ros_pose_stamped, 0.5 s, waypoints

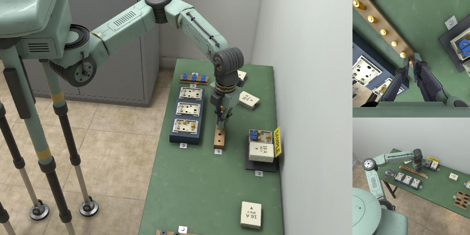R 694 -91 53, 0 0 -100, 64 -77 0, 9. Base. Camera 502 -1036 993, 3 72 -70, 100 -4 1
pose: {position: {x: 0.6944, y: -0.0909, z: 0.0533}, orientation: {x: 0.940, y: 0.341, z: -0.002, w: 0.000}}
gripper: {position: 0.0093}
base: {forward: 0.0000, left: 0.0000, turn_left: 0.000}

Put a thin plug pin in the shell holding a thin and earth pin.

pose: {position: {x: 0.6487, y: -0.0972, z: 0.1089}, orientation: {x: 0.940, y: 0.341, z: -0.001, w: 0.001}}
gripper: {position: 0.0071}
base: {forward: -0.0006, left: 0.0000, turn_left: 0.000}
